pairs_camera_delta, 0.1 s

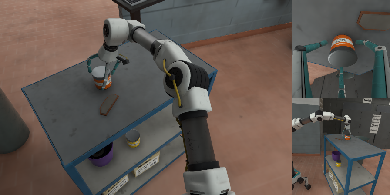R -213 -97 996, -34 52 78, -73 38 -57, 108, tips 0 -60 199, 54 31 200, -51 30 200. Base. Camera 1774, 0 -65 -76

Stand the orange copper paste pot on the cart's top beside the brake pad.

position x=+14 y=-23 z=-36 rotation rx=+0.7 ry=+0.0 rz=+0.0 grip=+26 thumb thumb_x=+0 thumb_y=-14 thumb_z=+0 index index_x=+12 index_y=+7 index_z=+0 middle middle_x=-13 middle_y=+7 middle_z=+0 | base forward=+0 left=+0 turn_left=+0.0
